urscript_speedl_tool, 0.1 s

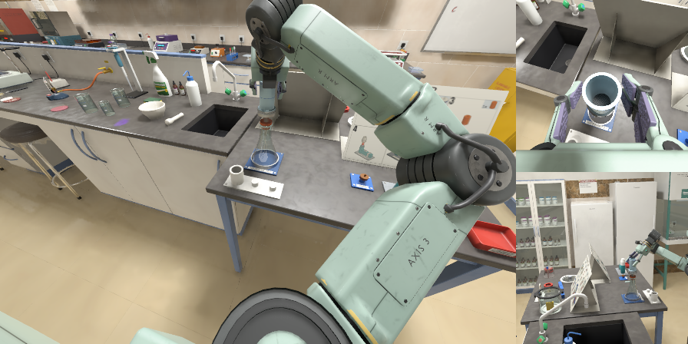R 28 172 550, 1 69 72, 100 -1 -1, 64. Base. Camera 447, 0 68 73, 100 0 0

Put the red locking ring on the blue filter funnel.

speedl(in_tool([-0.076, 0.003, -0.095, 0.00, 0.00, 0.00]), a=5)
rq_move(120)
set_base([0.000, 0.000, 0.00])
